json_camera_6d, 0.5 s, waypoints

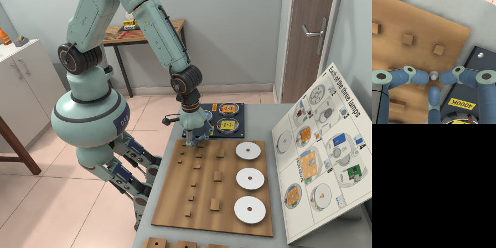R 38 63 887, 14 78 61, 36 -62 70, 18, tips 0 -17 133, 15 9 133, -15 9 133. Base. Camera 617, -14 -78 -61
{"arm": {"position": [0.038, 0.063, 0.887], "rotation": [-0.923, -0.118, 0.367, 0.358, -0.616, 0.702], "gripper": 0.018, "thumb": [0.000, -0.017, 0.133], "index": [0.015, 0.009, 0.133], "middle": [-0.015, 0.009, 0.133]}, "base": [0.000, 0.000, 0.000]}

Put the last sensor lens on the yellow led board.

{"arm": {"position": [0.039, 0.075, 0.896], "rotation": [-0.923, -0.118, 0.367, 0.358, -0.616, 0.702], "gripper": 0.018, "thumb": [0.000, -0.017, 0.133], "index": [0.015, 0.009, 0.133], "middle": [-0.015, 0.009, 0.133]}, "base": [0.000, 0.000, 0.000]}
